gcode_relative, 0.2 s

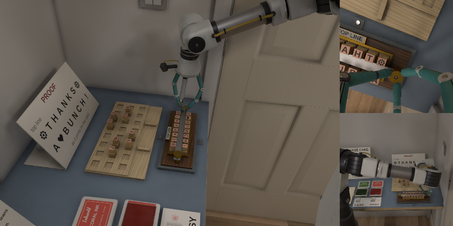R 467 -468 57, 0 0 -100, 23 -97 0, 20, tips 0 -17 199, 15 8 199, -13 9 199. Base. Camera 138 265 691, 36 -68 -64, -86 -50 5

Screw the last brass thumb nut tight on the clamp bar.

G91 G1 X0.3 Y0.0 Z-0.1 A0.2 B0.0 C-23.3 S5.1
M100 (index) -2.0 -0.1 -1.0
